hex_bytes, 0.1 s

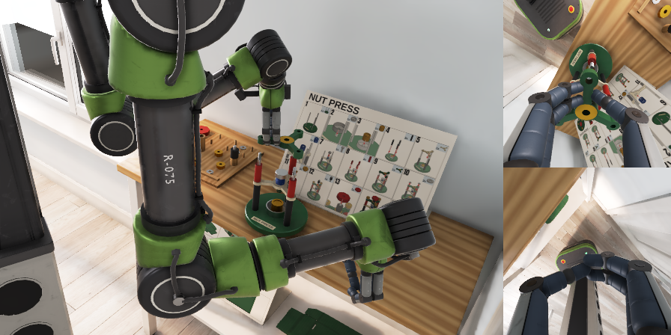R 240 651 585, 0 100 0, 26 0 -97, 0, tips 0 -4 128, 12 4 130, -12 5 130. L 85 525 942, 10 99 -5, 11 4 99, 8, tips 0 14 144, 12 -12 145, -12 -11 146. Base. Camera 770, 4 55 84, 100 -7 0

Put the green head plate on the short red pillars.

800800800800800800FFF800800800800800800800800800804803813808805805FFF800800800800800800800800800800800800
